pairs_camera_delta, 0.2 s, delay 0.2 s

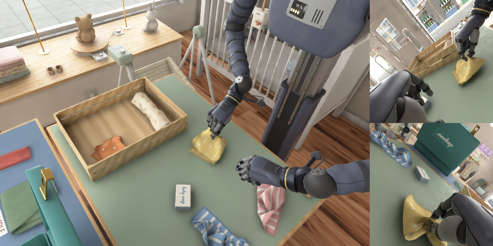R 123 47 1010, -24 82 52, -61 29 -74, 0, tips 16 52 123, 15 68 125, 6 45 63, -10 43 56, -22 42 51. L 193 163 802, -34 48 81, 74 66 -8, 30, tips 15 -16 124, 15 -78 125, 7 -44 75, -10 -40 66, -22 -40 59. Base. Camera 1604, 3 -69 -72

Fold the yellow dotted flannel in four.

R: position x=+12 y=+4 z=+20 rotation rx=+7.1 ry=+5.2 rz=-4.5 grip=+1 thumb thumb_x=+1 thumb_y=+15 thumb_z=-6 index index_x=+3 index_y=-18 index_z=-5 middle middle_x=+0 middle_y=-1 middle_z=+0 ring ring_x=+0 ring_y=+0 ring_z=+0 little little_x=+0 little_y=+0 little_z=+0 | L: position x=+0 y=+0 z=+0 grip=+1 thumb thumb_x=+0 thumb_y=+0 thumb_z=+0 middle middle_x=+0 middle_y=+0 middle_z=+0 little little_x=+0 little_y=+0 little_z=+0 | base forward=+0 left=+0 turn_left=+0.0
